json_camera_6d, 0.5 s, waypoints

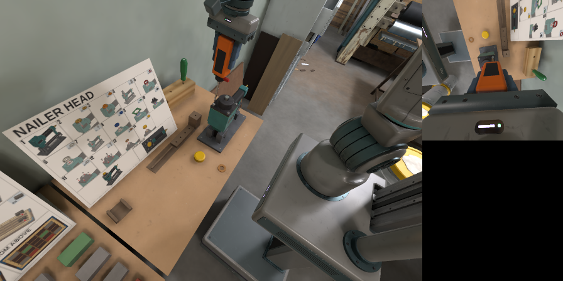R 35 -224 527, -16 59 79, -80 -54 25, 42. Base. Camera 650, 16 -59 -79
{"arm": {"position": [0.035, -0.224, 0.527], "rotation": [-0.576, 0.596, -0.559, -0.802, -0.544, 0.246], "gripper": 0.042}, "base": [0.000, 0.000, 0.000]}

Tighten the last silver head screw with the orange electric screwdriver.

{"arm": {"position": [0.036, -0.222, 0.529], "rotation": [-0.576, 0.596, -0.559, -0.802, -0.545, 0.245], "gripper": 0.032}, "base": [0.000, 0.000, 0.000]}
